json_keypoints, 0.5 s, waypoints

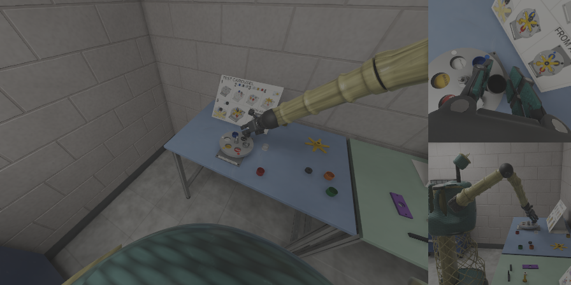R 803 65 915, 49 43 -76, 65 -76 0, 38. Camera 127 25 1466, 66 24 -71, 34 -94 0
{"arm": {"points": [743.9, 14.1, 1006.5, 784.2, 87.0, 915.4, 821.9, 43.4, 915.5]}}

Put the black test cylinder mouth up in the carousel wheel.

{"arm": {"points": [743.8, 30.9, 995.9, 782.2, 97.1, 900.8, 813.0, 63.4, 900.7]}}
